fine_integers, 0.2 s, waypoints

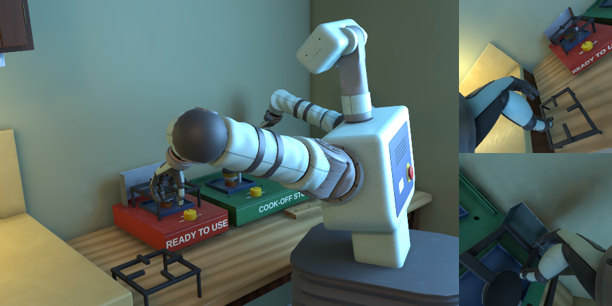R 546 -596 165, -13 6 -99, 92 -38 -14, 44, tips 13 11 105, 21 67 105, 7 67 105. L 441 220 263, 0 0 -100, -99 17 0, 50, tips 13 -8 104, 20 -71 105, 6 -71 106. Base. Camera -240 1209 724, 44 -85 -28, -89 -45 -4
54554,-59624,16501,-25060,-16764,1076,4369,1346,1090,10456,2132,6714,10541,675,6722,10483,44074,22033,26311,-20196,24042,28,5018,1302,-819,10448,1995,-7066,10540,561,-7128,10553,0,0,0

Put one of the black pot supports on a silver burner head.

54467,-59633,15901,-24950,-16682,1313,2869,1686,5588,8559,1872,4329,9942,497,4378,9679,44027,22082,26319,-20208,24053,5,5007,1304,-830,10450,1992,-7080,10539,564,-7109,10550,-5,-11,-2
